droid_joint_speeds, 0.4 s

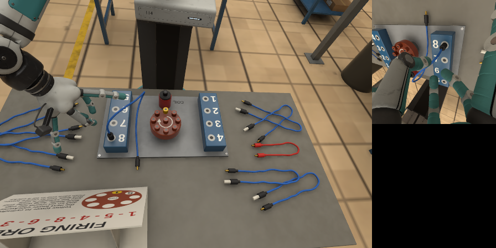R joints 24 50 70 20 76 110, 645 -168 1020, -10 40 -91, -79 -58 -17, 27, tips 0 -21 147, 113 -36 129, 13 17 147, -13 18 147, -113 -36 129. Torso joints 755. Base. Camera 975 58 1537, -54 9 -84, -2 99 12

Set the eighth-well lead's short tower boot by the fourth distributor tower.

[-0.34, -0.25, 0.21, -0.36, -0.25, -0.81, 0.83, 0.000, 0.000, 0.000, 0.000, 0.000, 0.000, 0.000, 0.000, 0.000, 0.000, 0.000, 0.000, 0.000, 0.000, 0.000, 0.000, 0.000, 0.000, 0.000]
